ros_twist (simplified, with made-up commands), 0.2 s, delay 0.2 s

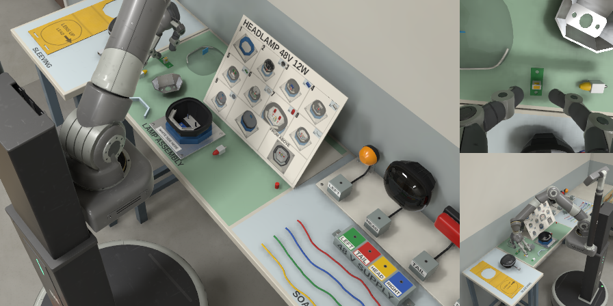R 526 370 59, 0 0 -100, -100 2 0, 34, tips 0 -30 176, 30 121 161, 0 27 179, -30 124 157. Camera -305 -864 1322, 43 47 -77, 75 -66 1

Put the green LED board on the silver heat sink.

twist: {linear: {x: 0.000, y: 0.002, z: -0.042}, angular: {x: 0.00, y: 0.00, z: 0.00}}
gripper: {position: 0.015}
thumb: {thumb_x: 0.000, thumb_y: 0.018, thumb_z: 0.000}
index: {index_x: 0.000, index_y: 0.000, index_z: 0.000}
middle: {middle_x: 0.000, middle_y: -0.019, middle_z: 0.000}
ring: {ring_x: 0.000, ring_y: 0.000, ring_z: 0.000}
